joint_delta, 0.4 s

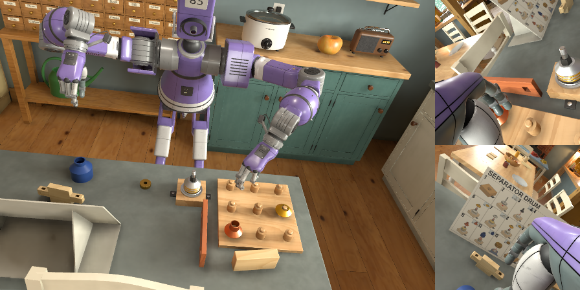R joints 151 78 -83 116 -94 92 -137, 458 -329 306, 0 0 -100, 100 -9 0, 23, tips 15 21 124, 16 73 125, 6 44 74, -10 40 66. L joints -44 122 74 95 105 -50 -12, 579 217 139, 0 -1 -100, -72 70 -1, 65, tips 15 -7 125, 24 -87 126, 6 -87 125, -10 -40 66. Torso joints 363. Base. Camera 1346 -18 888, -77 12 -62, 3 99 14

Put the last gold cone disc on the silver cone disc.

R501499501499500501500501t500500500i500500500m499500499r500500500 L451456514386550493375501t500500500i500500500m500500500r500500500 B500500500
